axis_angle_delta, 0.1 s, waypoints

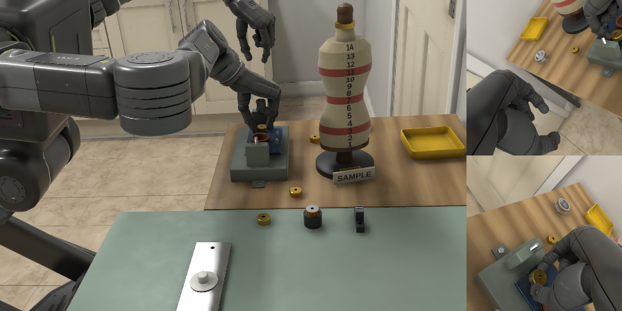R 474 31 59, 0 0 -100, 91 41 0, 8, tips 15 31 124, 17 62 126, 7 45 63, -10 41 57, -22 41 51. L 457 242 139, 0 0 -100, -86 51 0, 16, tips 15 -25 124, 15 -68 125, 7 -44 74, -10 -40 66, -22 -39 59. Base. Camera 560 -923 518, -14 87 -48, 99 10 -10

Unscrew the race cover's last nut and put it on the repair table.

right position: 0.0 0.0 0.0; rotation: 0.01 0.01 1.00 25.6; gripper: 0.0; thumb: 0.0 0.0 0.0; index: 0.0 0.0 0.0; middle: 0.0 0.0 0.0; ring: 0.1 0.0 0.0; little: 0.0 0.0 0.0
left position: 0.0 0.0 0.0; rotation: 0.03 -0.10 -0.99 0.6; gripper: 1.6; thumb: 0.0 0.0 0.0; index: 0.0 0.0 0.0; middle: 0.0 0.0 0.0; ring: 0.0 0.0 0.0; little: 0.0 0.0 0.0
base: 0.0 0.0 0.0
